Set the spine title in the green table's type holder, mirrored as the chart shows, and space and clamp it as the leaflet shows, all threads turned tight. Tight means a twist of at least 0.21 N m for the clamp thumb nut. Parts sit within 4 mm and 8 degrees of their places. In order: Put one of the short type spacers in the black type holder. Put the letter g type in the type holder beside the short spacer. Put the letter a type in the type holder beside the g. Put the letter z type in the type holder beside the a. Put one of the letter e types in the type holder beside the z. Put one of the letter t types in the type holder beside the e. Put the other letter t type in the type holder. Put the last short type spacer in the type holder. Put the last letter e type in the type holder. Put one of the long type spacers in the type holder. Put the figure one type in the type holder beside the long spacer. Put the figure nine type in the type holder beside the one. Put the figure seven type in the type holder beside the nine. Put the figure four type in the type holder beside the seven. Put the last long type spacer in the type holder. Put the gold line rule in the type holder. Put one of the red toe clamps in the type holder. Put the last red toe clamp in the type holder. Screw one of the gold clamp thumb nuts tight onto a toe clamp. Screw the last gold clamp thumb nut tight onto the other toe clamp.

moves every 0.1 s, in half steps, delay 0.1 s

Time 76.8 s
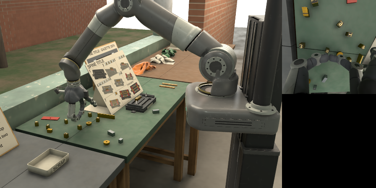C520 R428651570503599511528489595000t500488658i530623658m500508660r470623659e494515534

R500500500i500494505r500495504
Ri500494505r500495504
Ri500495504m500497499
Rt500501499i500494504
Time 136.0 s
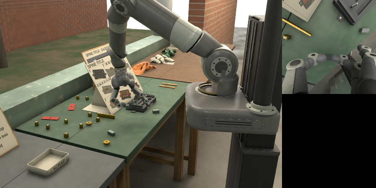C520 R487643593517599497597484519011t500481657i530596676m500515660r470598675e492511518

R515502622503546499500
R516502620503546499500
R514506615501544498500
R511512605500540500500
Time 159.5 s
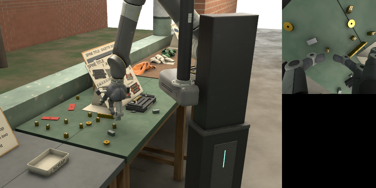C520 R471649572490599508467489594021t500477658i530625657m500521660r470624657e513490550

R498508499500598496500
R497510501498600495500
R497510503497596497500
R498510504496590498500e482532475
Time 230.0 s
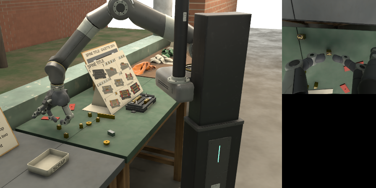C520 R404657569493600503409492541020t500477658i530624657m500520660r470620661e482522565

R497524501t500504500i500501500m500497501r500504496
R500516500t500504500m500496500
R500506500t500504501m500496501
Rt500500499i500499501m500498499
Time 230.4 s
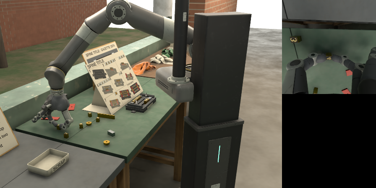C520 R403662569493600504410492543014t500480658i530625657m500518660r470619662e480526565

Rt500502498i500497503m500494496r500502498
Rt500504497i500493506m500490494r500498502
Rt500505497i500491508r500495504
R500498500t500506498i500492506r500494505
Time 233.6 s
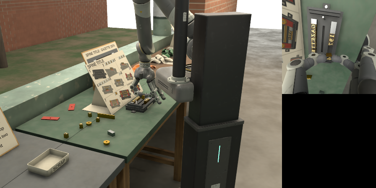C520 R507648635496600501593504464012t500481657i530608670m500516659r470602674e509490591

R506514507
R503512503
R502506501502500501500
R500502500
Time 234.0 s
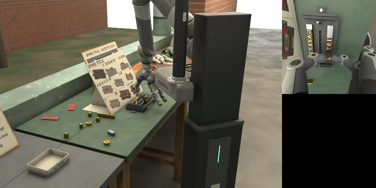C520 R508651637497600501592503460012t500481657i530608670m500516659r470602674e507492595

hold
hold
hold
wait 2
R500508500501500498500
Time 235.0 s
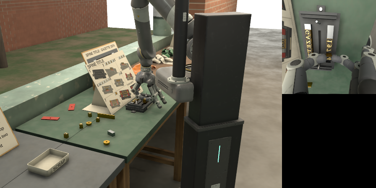C520 R508655637497600503591504460012t500481657i530608670m500516659r470602674e505495596

R504508500498500499500
R498508499495500491500e467524475
R496510500493500482500
R498508504495500482500
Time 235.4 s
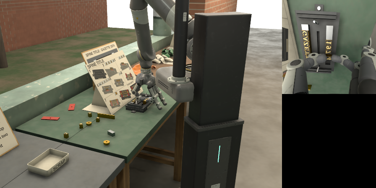C520 R508657637500600501591500459012t500481657i530608670m500516659r470602674e502498596

R503502508496500489500
R505500509
hold
hold
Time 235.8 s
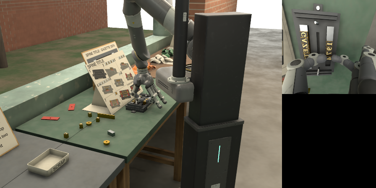C520 R508658638508600497591491460012t500482657i530608670m500516660r470602674e495503591

Rt500503499m500495498r500503498
Rt500499500m500499500r500501500
Rt500498500m500501500
Rt500498500m500501499
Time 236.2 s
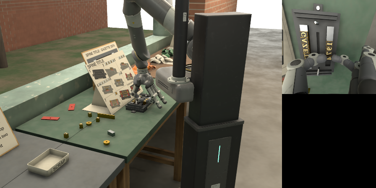C520 R509658638508600497591491460013t500481657i530608670m500517660r470601675e495503591

Rm500501499
Ri500501499
Rt500498501i500503498r500504498
R499498502
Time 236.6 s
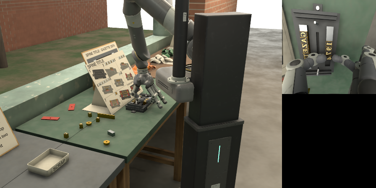C520 R509658637509600497591491460015t500481657i530608670m500519660r470603673e495503591

R499488502t500497501
R499470502
R493456486500494500500i500502499m500501500r500504497
R479448458500482500500i500507494r500508495
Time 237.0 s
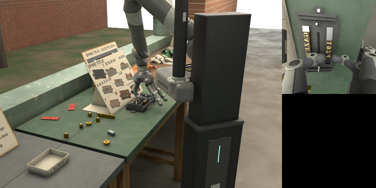C520 R508653638509600498591491460017t500478658i530612668m500519660r470604673e497501589

R463456430500470500500i500510492r500514490
R452474405500460500500r500512491
R445490391500452500500i500509493m500501500r500507495
R442496386498450499500r500510491
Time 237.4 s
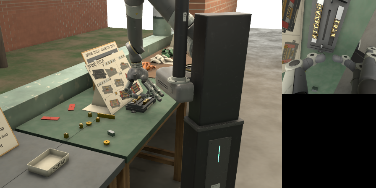C520 R500645620508600500598492485019t500478658i530619662m500520660r470614666e504492573

R442498386498452499500i500504496
R442500388499452502500i500503497r500509492
R442502388497452501500r500509492
R443502389498452499500e521494466
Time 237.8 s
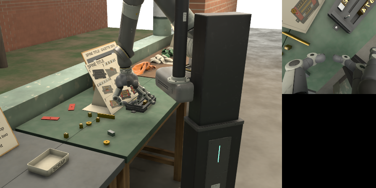C520 R487645595508600503597492522019t500478658i530624658m500520660r470620661e510490556

R443502389498454499500r500505496e516494483
R443504389497454501500e507498490
R447514395497456501500r500500499e492508488
R451528407497460501500e481522479
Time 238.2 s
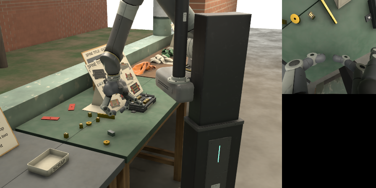C520 R474646570507600505583491556020t500478658i530624657m500520660r470625657e513490549

R464536428497468501500e474528484
R481536453499480502500r500501500e474524495
R494530473499490502500e478518499
R501524487e485514500
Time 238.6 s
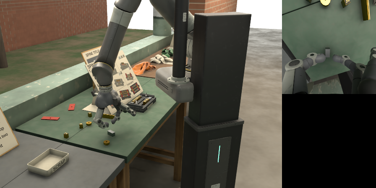C520 R467654556506600507569491572020t500478658i530624657m500520660r470626656e508496544

R502516494e491508501
Re497502501
hold
hold
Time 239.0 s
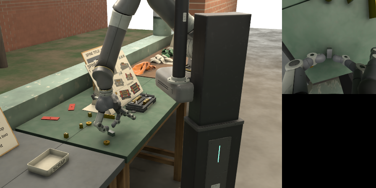C520 R468656555506600506569492572020t500478658i530624657m500520660r470625657e505498544

hold
hold
R503512503
R505524504
R503528503t500502499i500499501m500497499r500499501
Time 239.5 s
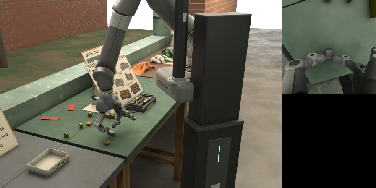C520 R468658555506600506569492572020t500478658i530624657m500520660r470625657e505499544

R501526503t500503500i500501500m500497500r500500499
R501516503t500505500m500496500
R502506501m500496501r500501499
Rt500499500m500499500
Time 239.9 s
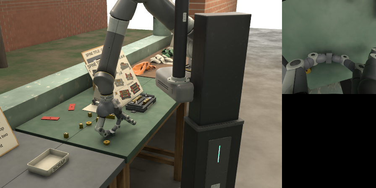C520 R468663556506600506569492572014t500481658i530625657m500518660r470621660e501502544

Rt500501498i500498502m500495497r500502498
R500502500t500504497i500494505m500492495r500497502
Rt500505497i500491508m500491495r500493506
R500496500t500506498i500492507m500491496r500493505
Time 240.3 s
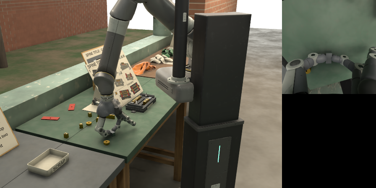C520 R468663556506600506569492572012t500481657i530620661m500516659r470617664e501502544

R500482500i500492506r500495504
R501462503500502500500i500493505m500491496r500496503
R504444506500504500500i500495503m500490496r500494504
R510434517499508502500r500497502
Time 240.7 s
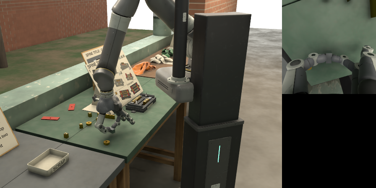C520 R468657556505600506569492572012t500481657i530608671m500516659r470610669e504499544

R523436547497522501500
R538448578497536501500i500504497r500499501
R547468599497544503500
R552484607498548504500
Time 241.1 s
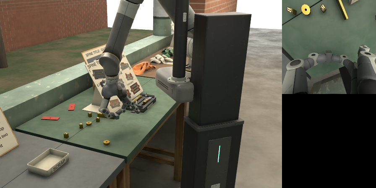C520 R475645569504600503583495556012t500481657i530602674m500516660r470607671e514489552

R555494609499548502500t500506497m500490495r500501499
R556498607499548502500
R555500609500550504500r500501499
R554500608500550504500r500497502
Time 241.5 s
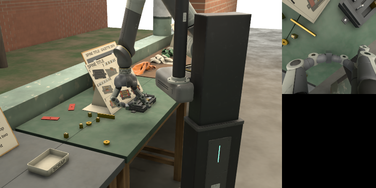C520 R487644593502600500598498521012t500481657i530602674m500516660r470607671e516484567

R554500608500550504500
R554502608501548503500
R552506601501546503500
R547510592503542503500r500501499
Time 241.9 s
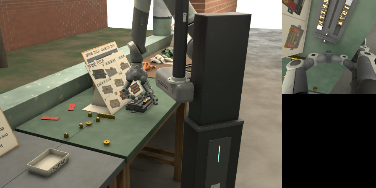C520 R498644617499600500599501483012t500481657i530602674m500516660r470604673e518483584

R537518570504532502500
R525524548502522501500r500500499
R513524525502512501500r500497501
R505520513502506501500r500495502
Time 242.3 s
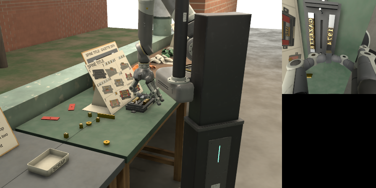C520 R506648631497600501592503462012t500481657i530602674m500516660r470604672e518485598

R502516505i500506496r500494503
R499512502r500494503
R500506500
hold
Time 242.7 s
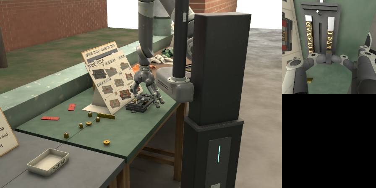C520 R506652632497600502592503460012t500481657i530603674m500516660r470597675e517488604

hold
hold
R500500500
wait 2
R500512500502502501500
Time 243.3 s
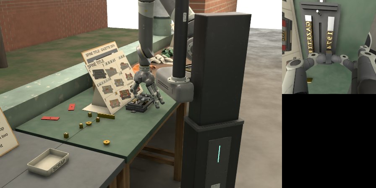C520 R506652632497600502592503460012t500481657i530603674m500516660r470596676e517488604

R501520503502504501500
R502516505
R502506505
R502504501
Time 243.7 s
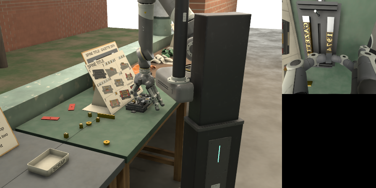C520 R506655633497600503591504459012t500481657i530603674m500516660r470596676e517490609

R502506501
R503506499
R505506498
R503506497498500495500
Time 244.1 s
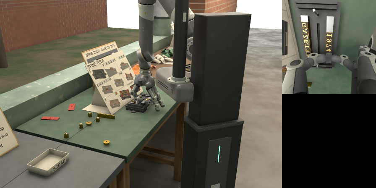C520 R507657632497600503591504459012t500481657i530603674m500516660r470596676e518491611

R498504499494500489500
R496504500495500487500
R497504501495500487500
R498502504496500489500e464518472
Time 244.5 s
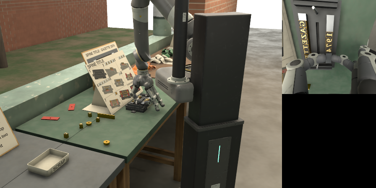C520 R506658632504600499591496459012t500481657i530603673m500516660r470596676e509494603

hold
R500500500
hold
hold
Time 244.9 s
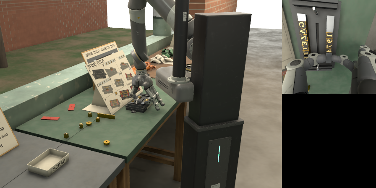C520 R506658633507600498591492459011t500481657i530603673m500516660r470596676e504496600

R500502500t500503499i500503498m500495497
Rt500499500i500501500m500499500
Rt500498500m500501500
Rt500497500m500502500
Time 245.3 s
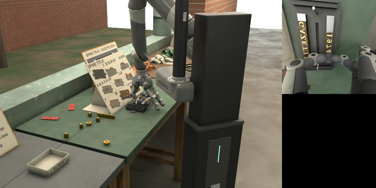C520 R506658632507600498591492459013t500481657i530603674m500517660r470596676e504496600

Ri500500501
Ri500501500r500502499
R497500501i500503498r500505497
R497498501i500504498
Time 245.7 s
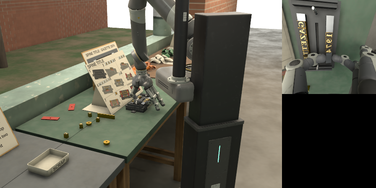C520 R507658632507600498591492459015t500480657i530604673m500519660r470597675e504496600

R497488501t500497501
R500474500
R500462496501486498500t500499501i500504498r500504498
R494454489501460498500i500510493r500513492
